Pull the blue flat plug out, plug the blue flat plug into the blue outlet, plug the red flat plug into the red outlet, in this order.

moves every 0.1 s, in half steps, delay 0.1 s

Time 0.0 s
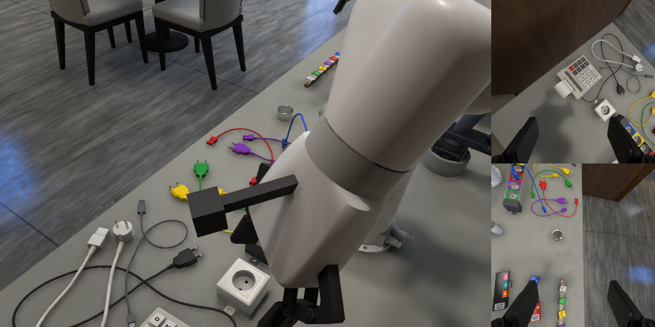C541 R549590517456584469418477553089e676517509 L504587304461592493471495596089e576521404

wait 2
L495502505502500500500
L491504513504498499500
L483506525505496497500
L479508534507494496500
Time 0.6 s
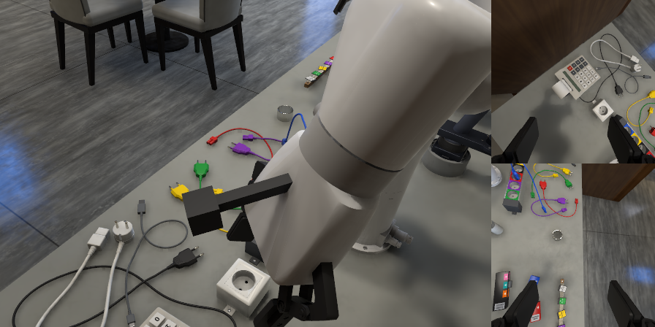C541 R549590517456584469418477553089e676517509 L503588306461592494470493595089e576521404

L471512544511494495500e510500498
L469516551513492493500e513500493
L465518562514490490500e511500493
L464518572516490488500e512502497
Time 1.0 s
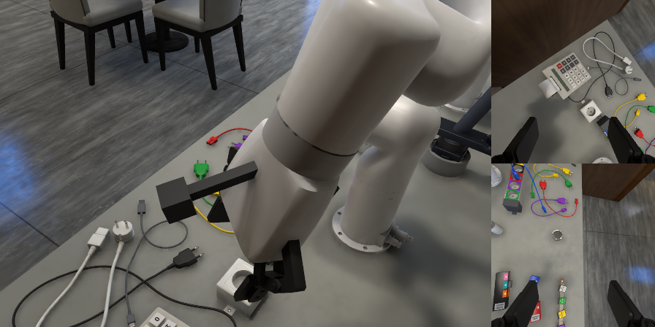C541 R549590517456584469418477553089e676517509 L497591315465594499465488593089e577521404

L466520582517488486500e512502497
L468524590517484484500e514502497
L472526597514482482500e518502496
L477528604513482478500e517502494
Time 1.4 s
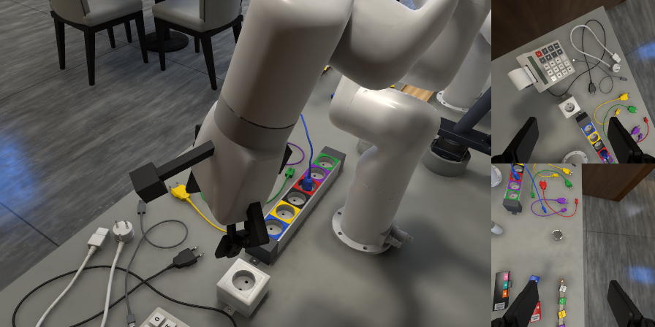C541 R549590517456584469418477553089e676517509 L490595332475597507454481587089e580521403

L487528608511480477500e517502492
L493528611509478475500e519502491
L502528613504476474500e520502491
L512530610499474471500e520502489
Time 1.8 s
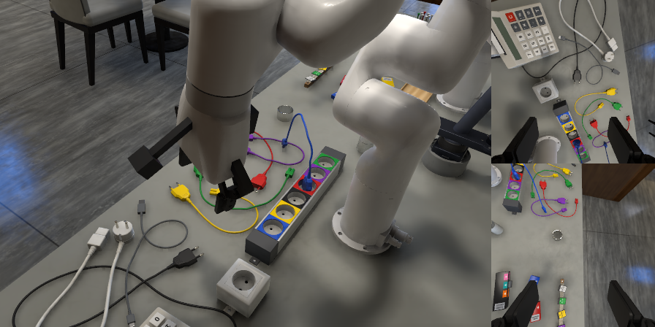C541 R549590517456584469418477553089e676517509 L487601354490599511439485578089e584522402

L522530608497472472500e520502487
L531530604492472473500e521504485
L540528597486472475500e523504484
L549528593482470476500e523504482
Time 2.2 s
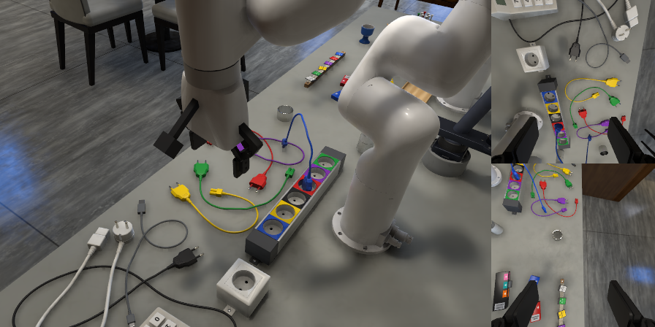C541 R549590517456584469418477553089e676517509 L492607376507600506423501564089e588523400

L552524582478470478500e520504481
L559526576473470482500e520504479
L560522564470470487500e520504479
L564520555467470491500e520504479
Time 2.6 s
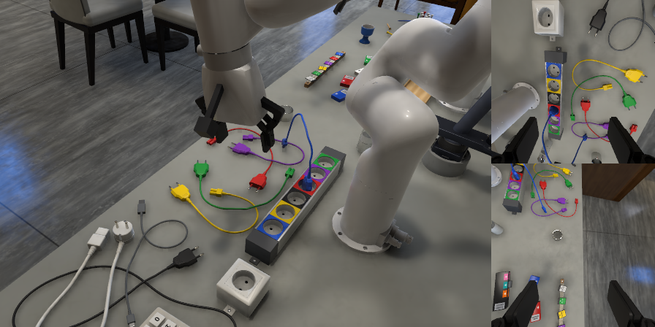C541 R549590517456584469418477553089e676517509 L503612393521597492413522544089e593524397

L564518544466472496500e519504477
L564516536465474498500e517504475
L560512527464474504500e513504476
L557512522465476508500e513504476
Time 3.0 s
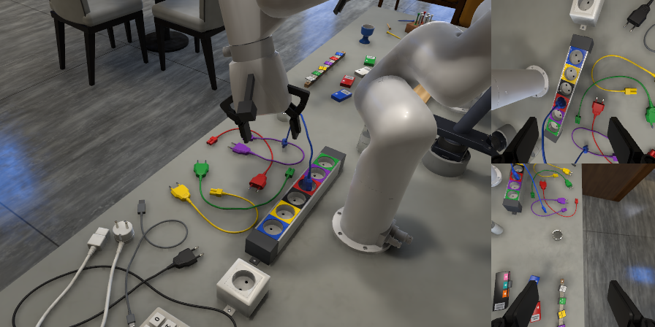C541 R549590517456584469418477553089e676517509 L516615401526593474407532520089e597525392

L552510512465478510500e511504477
L549508509468480514500e509502477
L544504504469482518500e509504477
L537504501473484517500e507502478
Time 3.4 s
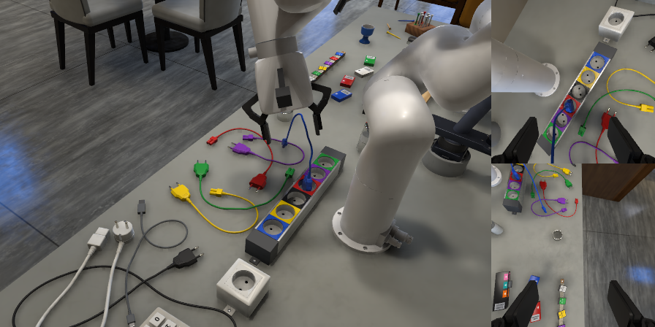C541 R549590517456584469418477553089e676517509 L528617404523586454403524496089e601526386

L533504498476486518500e506502480
L530502497477488518500e504502483
L524500496481490517500e505502485
L519500495485492516500e503502487
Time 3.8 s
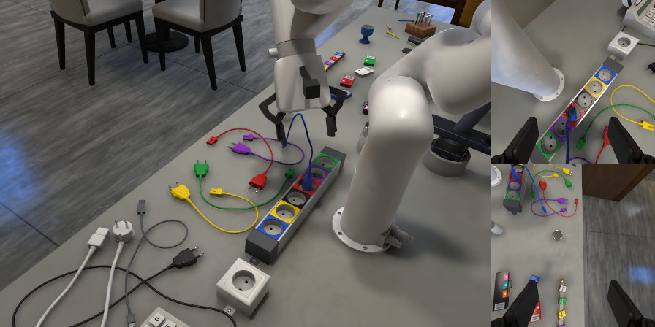C541 R549590517456584469418477553089e676517509 L533618404518580443402511486089e602527383

L516500496489492513500e502502489
L512500497492494510500e500500492
L508500498493496506500
L505500497497498503500
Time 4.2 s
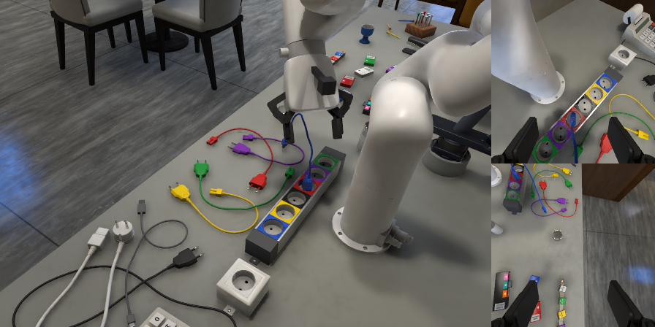C541 R549590517456584469418477553089e676517509 L536618403513577438402501480089e603527380

L502500500
hold
L500500500500500500500
hold
L500500500
L500510500500500500460
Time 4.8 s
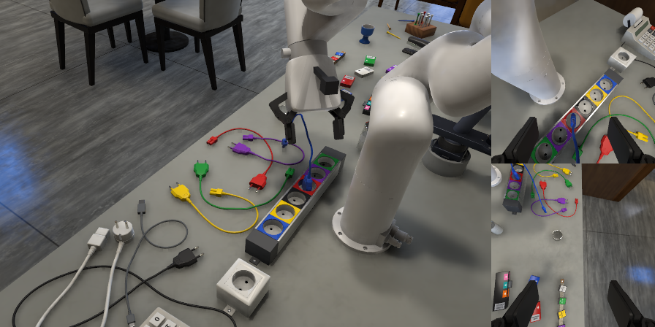C541 R549590517456584469418477553089e676517509 L536618403513577437402500480089e603528380

L500526500500500500460
L500548498500500500460
L500568500
L500580498500500500460
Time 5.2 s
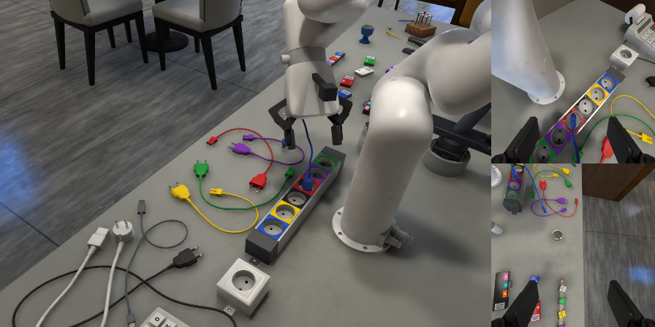C541 R549590517456584469418477553089e676517509 L536623403513577437402500480086e601526382

L500578500500500500462
L501566498
L500548500
L500530500
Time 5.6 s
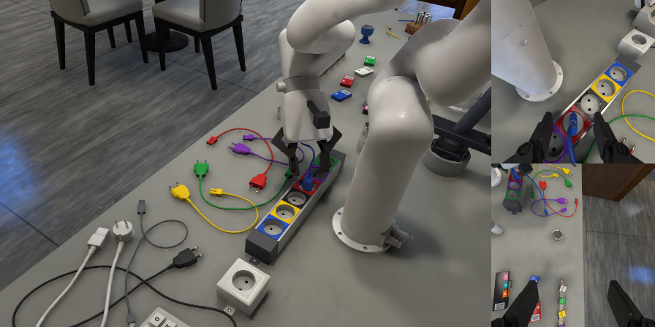C541 R549590517456584469418477553089e676517509 L536638403514576436402501479052e588521388

hold
L500504500
hold
L500500500500502502460
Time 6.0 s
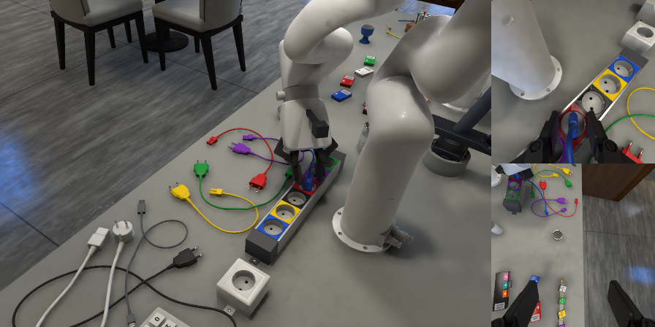C541 R549590517456584469418477553089e676517509 L536641403513576437402500480040e584520389

hold
L500500500500500500500
hold
hold
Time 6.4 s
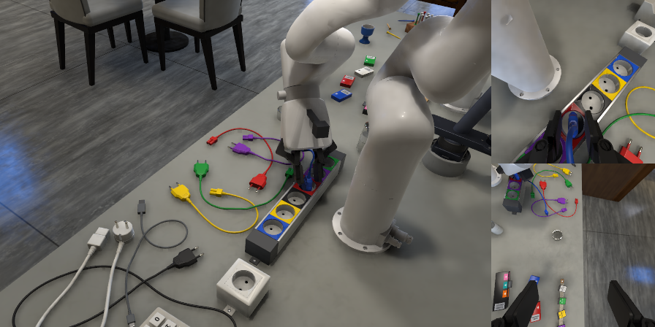C541 R549590517456584469418477553089e676517509 L536641403512576437402500480028e585520389

hold
hold
hold
L500492500
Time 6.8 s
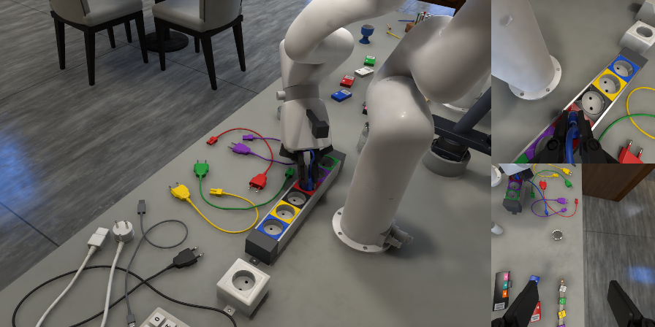C541 R549590517456584469418477553089e676517509 L536641403513576437402500480013e584520389

L500480500
L500460498
L500446500
L500446502
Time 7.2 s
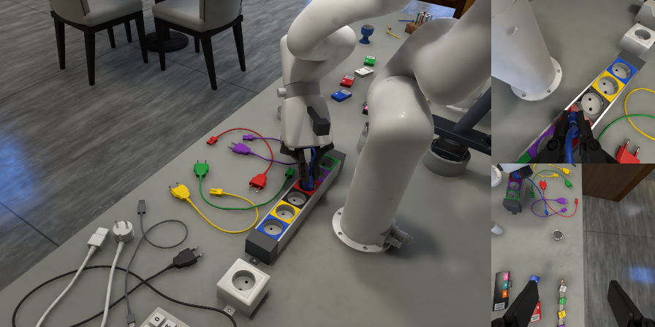C541 R549590517456584469418477553089e676517509 L536638402513577437402500480013e589521387

L500456502
L500470500
L500484500
hold
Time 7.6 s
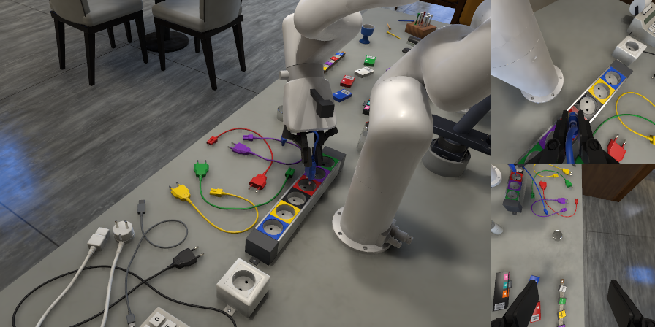C541 R549590517456584469418477553089e676517509 L536629403513577437402500480012e597524383

hold
hold
L488488484500494500500
L477472464500488500500
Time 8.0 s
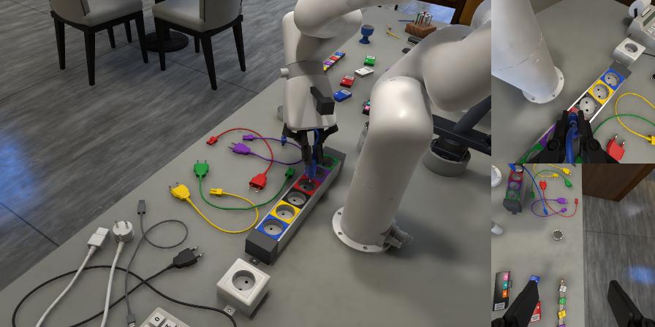C541 R549590517456584469418477553089e676517509 L536628403513576437402500480012e597524383

L462460443500480500500
L455456431500476500500
L449464424498472500500
L447476422498474500500
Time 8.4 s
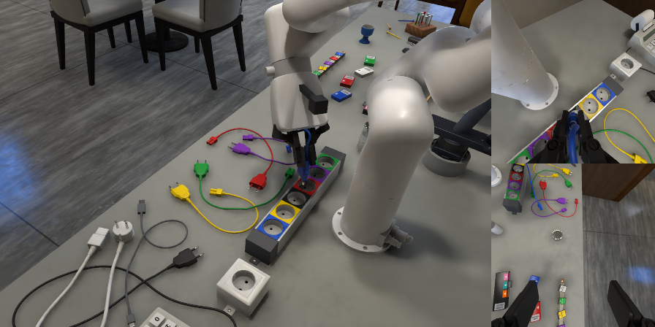C541 R549590517456584469418477553089e676517509 L530622393521577440405501468012e601526385

L449490422498476500500
L450500428498480500500
L462524445498486500500
L476548467498492500500
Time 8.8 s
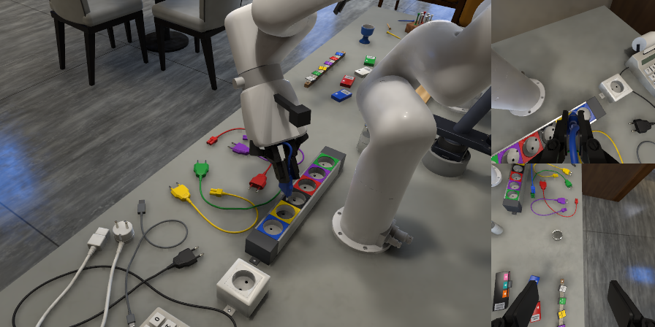C541 R549590517456584469418477553089e676517509 L520618377532577444413501451012e593523391

L490562486499500502500
L497562497499510502500
L500550500500522502500
L500532502500532502500
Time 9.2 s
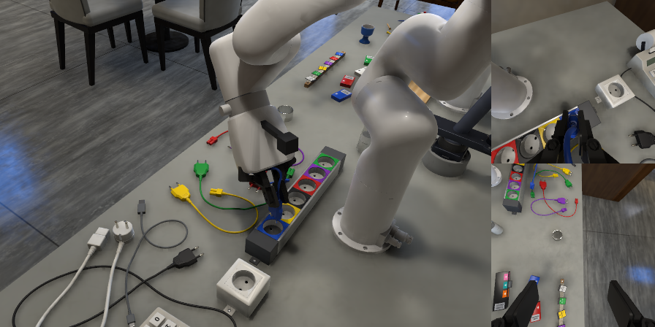C541 R549590517456584469418477553089e676517509 L517629372533576444414500450012e582519391

L499518502500538502500
L500514502500536500500
L500512500502528500500
L498506500500520502500
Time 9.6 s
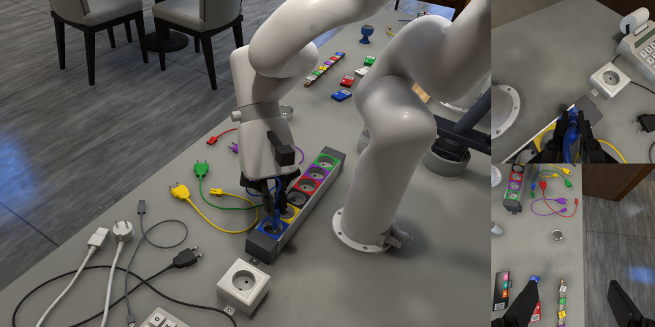C541 R549590517456584469418477553089e676517509 L517634373519576438404500471012e586520391

L500504500
L500500500500504500500
hold
hold
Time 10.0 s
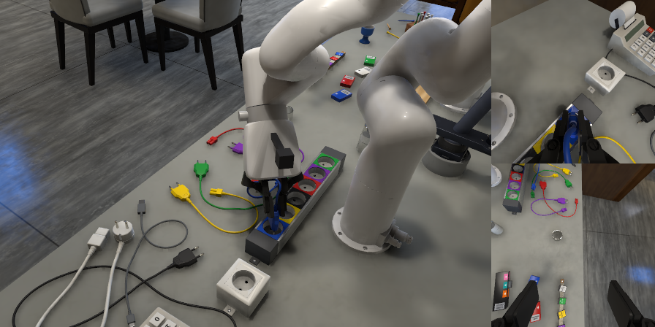C541 R549590517456584469418477553089e676517509 L517635372513576437402500480012e590522390

hold
L500504502
L500508502
L500512500
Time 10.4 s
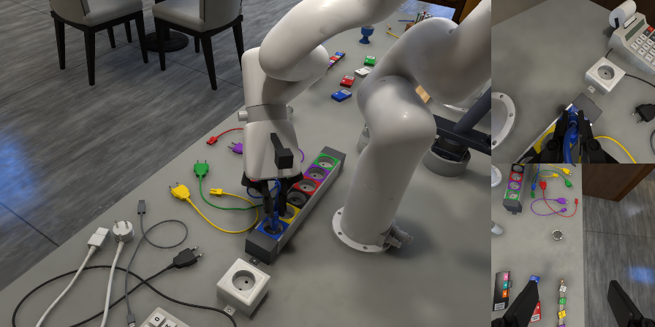C541 R549590517456584469418477553089e676517509 L517635373513576437402500480012e590521390

L500512500
L500512500
L500512500
L500512500
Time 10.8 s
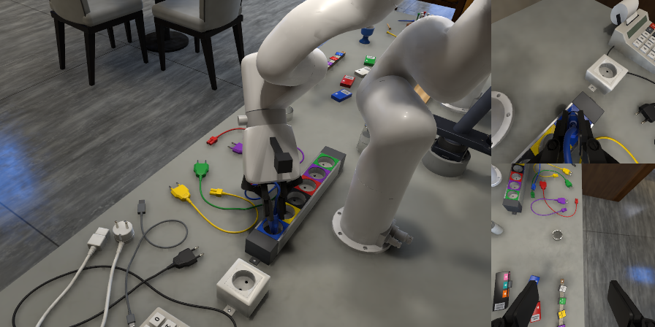C541 R549590517456584469418477553089e676517509 L517638373513576437402500480012e586520390

L500512500
L500514500
L500516500
L500514500
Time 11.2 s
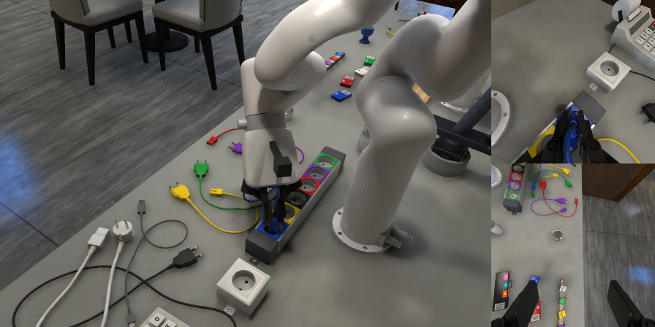C541 R549590517456584469418477553089e676517509 L517640373513576437402500480012e583520391

L500516500
L502518500502500501500
L502520500
L502516500
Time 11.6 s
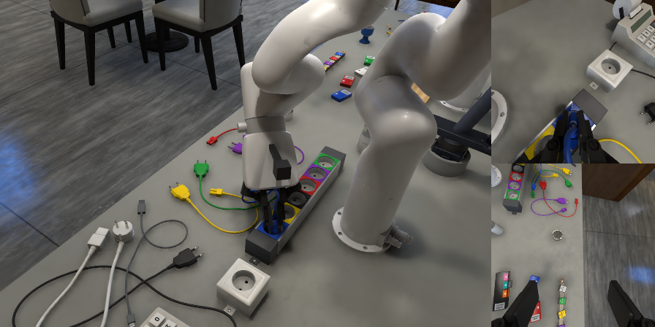C541 R549590517456584469418477553089e676517509 L517642373513576436402500480012e580519391

L500500500500500500500
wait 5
L500500500502500500513
hold
hold
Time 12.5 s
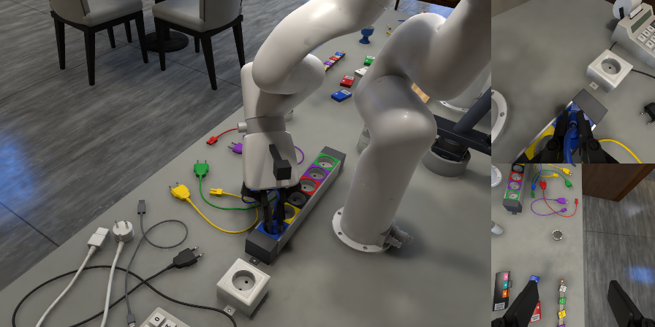C541 R549590517456584469418477553089e676517509 L517642373513576437402500480012e581519391

hold
hold
hold
hold
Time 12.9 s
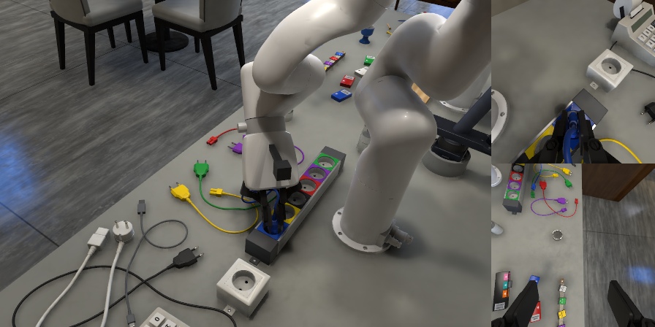C541 R549590517456584469418477553089e676517509 L517641373513576437402500480018e581519391

hold
L500500498500500500515
L500484502
L499462506
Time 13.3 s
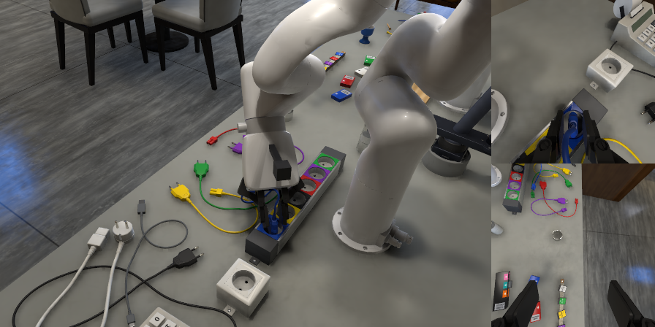C541 R549590517456584469418477553089e676517509 L516641373513576437402500480029e581519391

L496434519499504502500
L496416528496508501500
L494408545494516499500
L493412559492522500500
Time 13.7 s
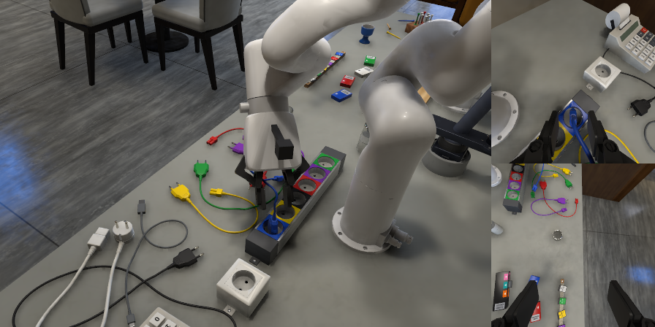C541 R549590517456584469418477553089e676517509 L516630376510576436401499483041e594523388

L494428579490526500500
L496448594488526501500
L497474601487524499500
L497488610488526501500
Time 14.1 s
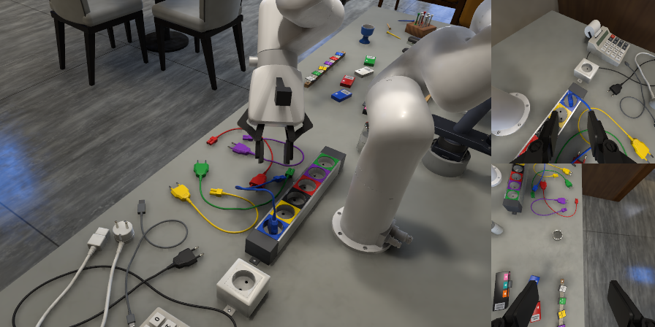C541 R549590517456584469418477553089e676517509 L515616390498572431400497500041e599525385

L497508608488526501500
L495522608490528500500
L495548592488528501500
L493568576488530501500
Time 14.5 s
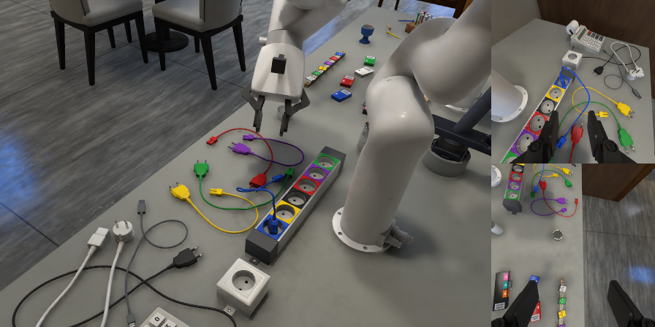C541 R549590517456584469418477553089e676517509 L514616412485566426402498518041e584520390

L493584549488530501500
L492592529490528502500
L495582512492522502500
L496562499494516501500
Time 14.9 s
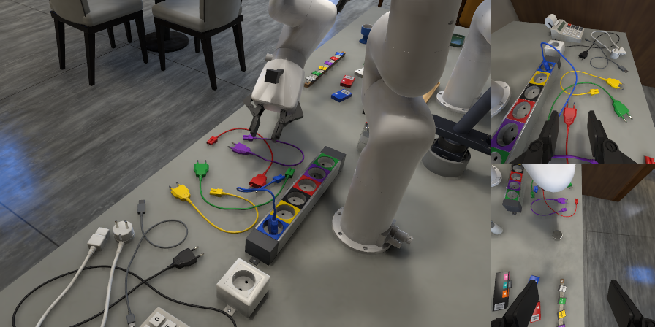C541 R549590517456584469418477553089e676517509 L512634424468559426408499539041e539522396

L497534497
L501514496
hold
hold
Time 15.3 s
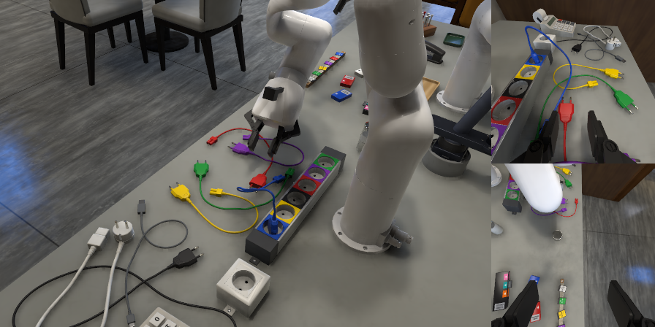C541 R549590517456584469418477553089e676517509 L512640424464558427410500544041e534525398

hold
hold
L503516493500500500492
L505534486
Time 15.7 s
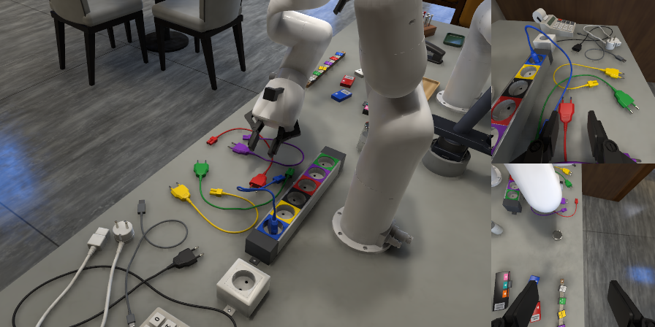C541 R549590517456584469418477553089e676517509 L512640423464558427410500544041e535525398

L509550477e474518519
L507552478e499510531
L505546478e519502535
L501530485e524498525
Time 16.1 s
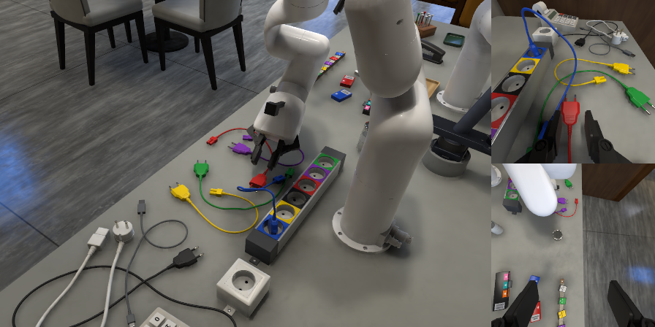C541 R549590517456584469418477553089e676517509 L513648420464557426410500543033e531527402

L499514494e517496512
hold
L500500500
L500500500500500500468
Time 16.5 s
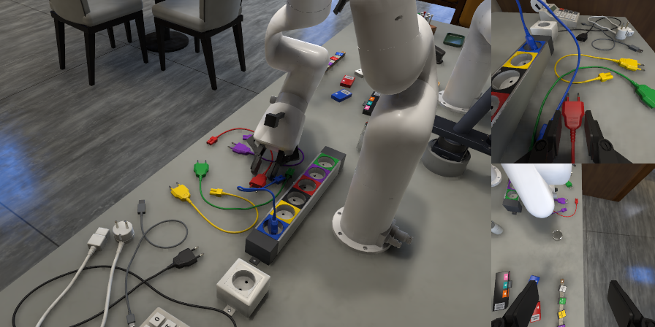C541 R549590517456584469418477553089e676517509 L513653418464557426410500544033e534527406

hold
hold
hold
hold
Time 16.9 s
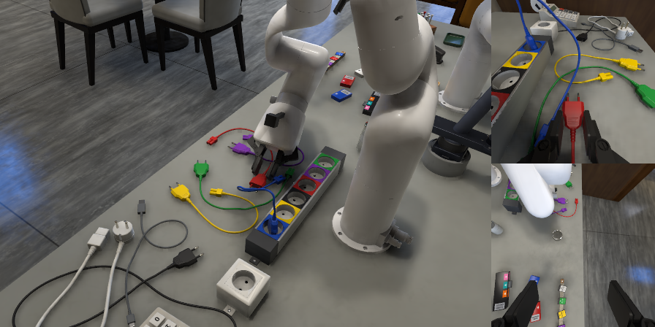C541 R549590517456584469418477553089e676517509 L513653418464557426410500544024e534527406

hold
L500498502
L504488509
L507474519
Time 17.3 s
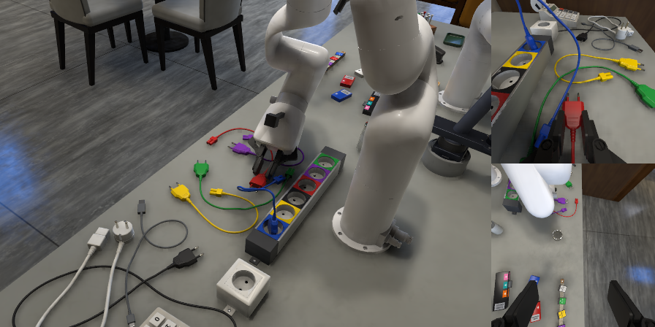C541 R549590517456584469418477553089e676517509 L513652418464557426410500544023e534527406

L509456519
L507444511
L505450505
L502466501
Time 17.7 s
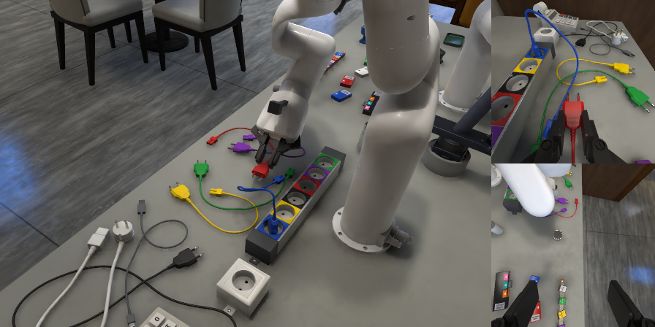C541 R549590517456584469418477553089e676517509 L515645421464558427410499544023e541523403

L502484500
hold
hold
hold
